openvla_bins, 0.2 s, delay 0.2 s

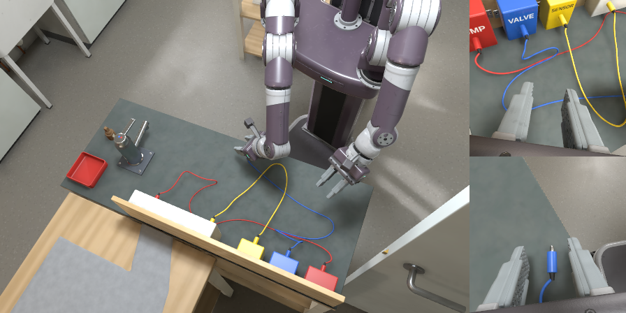R 31 -41 1255, -42 -6 91, 67 -69 26, 45. L 262 91 1018, -48 68 55, -56 -72 41, 34. Base. Camera 1163, -9 -44 -89

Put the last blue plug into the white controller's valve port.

129 128 130 130 129 132 123 128 128 128 128 128 128 93 128 128 128
